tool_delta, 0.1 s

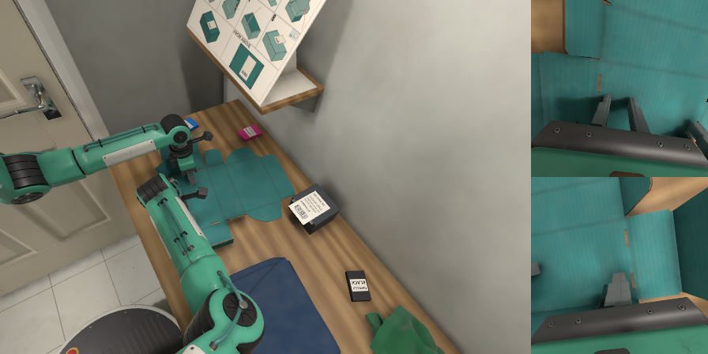R -131 779 374, 29 95 12, 40 -1 -91, 0. L -157 786 539, 14 98 -10, 37 -15 -92, 29. Base. Camera 803, 10 81 58, 99 -13 0

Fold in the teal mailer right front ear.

R502509495500500500501 L498499511499500500501 B500500500
